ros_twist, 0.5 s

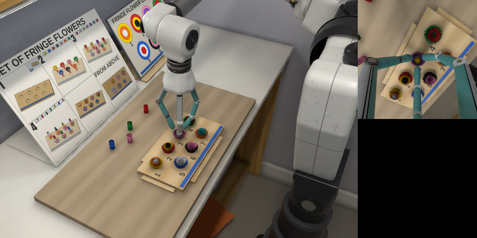R 391 -25 65, 0 0 -100, -100 -4 0, 24, tips 0 -18 199, 16 9 200, -16 9 200. Base. Camera 10 626 756, 38 -65 -66, -86 -51 0

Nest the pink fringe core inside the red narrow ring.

twist: {linear: {x: 0.124, y: 0.089, z: 0.044}, angular: {x: 0.00, y: 0.00, z: 0.00}}
gripper: {position: 0.024}
thumb: {thumb_x: 0.000, thumb_y: 0.000, thumb_z: 0.000}
index: {index_x: 0.000, index_y: 0.000, index_z: 0.000}
middle: {middle_x: 0.000, middle_y: 0.000, middle_z: 0.000}
cmd_vel: {linear: {x: 0.000, y: 0.000}, angular: {z: 0.000}}
